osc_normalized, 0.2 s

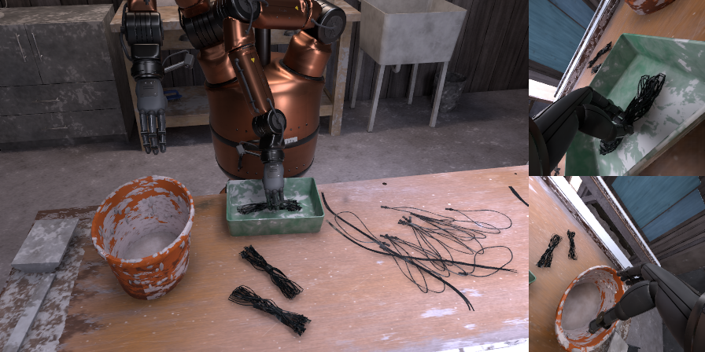R 517 -292 296, 0 0 -100, 100 0 0, 81, tips 13 -10 103, 18 89 104, 3 90 105, -11 90 102. L 439 -47 22, 0 6 -100, -100 9 0, 13, tips 12 -18 106, 16 -44 106, 1 -43 108, -10 -39 103. Camera 1305 -195 720, -82 12 -57, 15 99 0

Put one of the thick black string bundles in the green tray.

[0.000, 0.000, 0.000, 0.000, 0.000, 0.000, -1.00, 0.000, 0.000, 0.000, 0.000, 0.000, 0.000, 0.000, 0.000, 0.000, 0.000, 0.000, 0.000, 0.000, 0.000, -0.003, 0.000, 0.000, 0.000, 0.99, -0.002, 0.032, 0.013, 0.005, -0.029, 0.015, -0.003, -0.026, 0.009, -0.003, -0.021, 0.004]
